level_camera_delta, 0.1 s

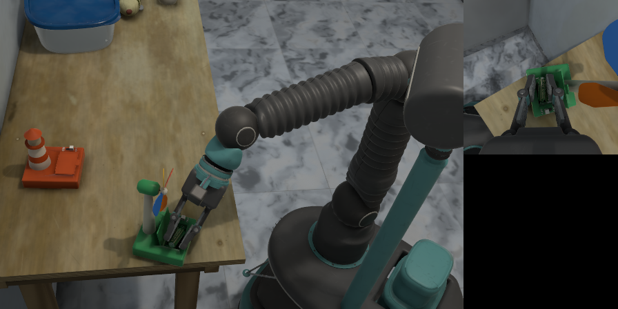R -19 816 555, -40 79 -46, -90 -24 35, 21. Camera 867, 7 72 69, 100 -10 0

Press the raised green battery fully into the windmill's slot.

R499490501500500500501
